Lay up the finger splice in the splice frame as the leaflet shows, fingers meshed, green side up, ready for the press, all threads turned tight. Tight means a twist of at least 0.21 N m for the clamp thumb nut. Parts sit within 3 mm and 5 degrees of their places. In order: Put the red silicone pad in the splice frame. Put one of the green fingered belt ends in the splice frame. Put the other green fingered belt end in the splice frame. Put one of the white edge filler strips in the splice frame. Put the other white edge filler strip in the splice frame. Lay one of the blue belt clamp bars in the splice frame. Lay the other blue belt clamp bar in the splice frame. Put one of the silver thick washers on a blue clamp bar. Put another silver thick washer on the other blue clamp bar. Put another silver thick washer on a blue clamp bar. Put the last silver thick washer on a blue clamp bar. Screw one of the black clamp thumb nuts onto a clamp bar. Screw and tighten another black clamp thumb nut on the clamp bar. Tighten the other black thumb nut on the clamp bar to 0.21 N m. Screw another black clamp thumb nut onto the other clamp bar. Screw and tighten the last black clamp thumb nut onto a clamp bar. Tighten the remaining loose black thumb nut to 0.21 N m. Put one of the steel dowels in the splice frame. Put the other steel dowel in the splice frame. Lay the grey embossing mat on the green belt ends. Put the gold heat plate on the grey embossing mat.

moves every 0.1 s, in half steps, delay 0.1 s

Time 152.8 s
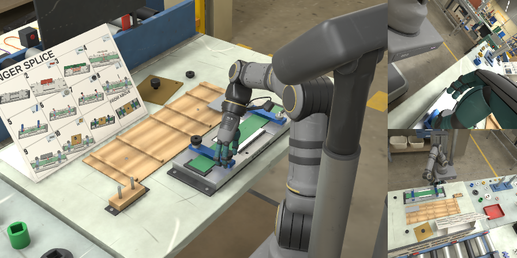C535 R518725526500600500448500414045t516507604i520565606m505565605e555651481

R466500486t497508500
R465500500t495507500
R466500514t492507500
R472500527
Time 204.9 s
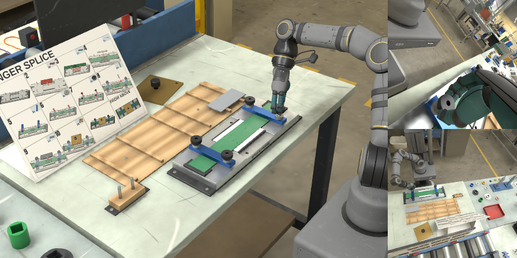C535 R557723581501600500460500408023t513521604i520556605m505556605e615666548

R500508500
hold
R499502502
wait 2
R499500502500544500500
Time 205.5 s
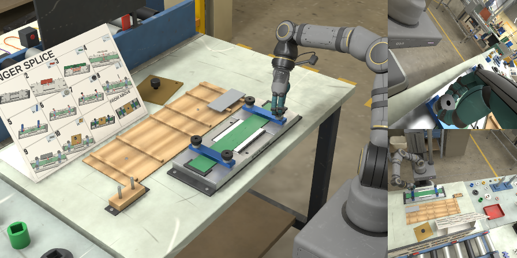C535 R557724581500600500460500408023t513521604i520556605m505555605e615666548

R499500502500590500500
R500500500500626500500
R499500502500634500500t500509498i499496499m500497499
R497500501500600500500t500503500i500499500m500499500
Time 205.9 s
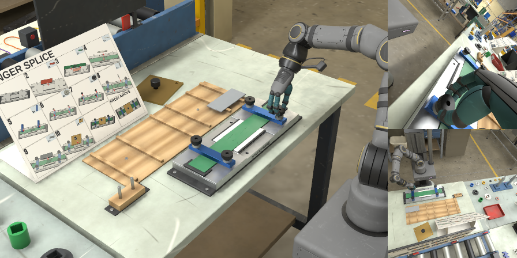C535 R557724581501600500424501435023t513521604i520556605m505555605e619661541

R496500500499560502500t501500500i500501500m500501500
R490500497t501500500i500502500m500502500
R486500492500508500500t501499500i500503500m500502500
R487500483500496500500t501499500i500503500m500503500
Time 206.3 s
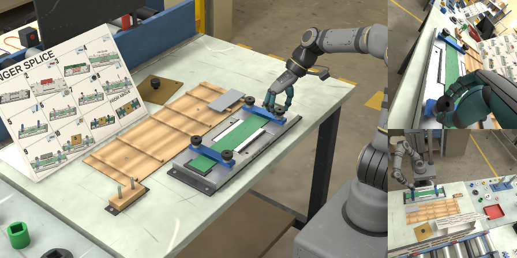C535 R557724581500600500406500466028t512517605i520557605m506557605e620654530

R489500472500490500500t502498499i500506500m500507500
R487500467500486500500t502499499i500506500m500507500
R482500468500484500500
R473500475500484500500t503504500
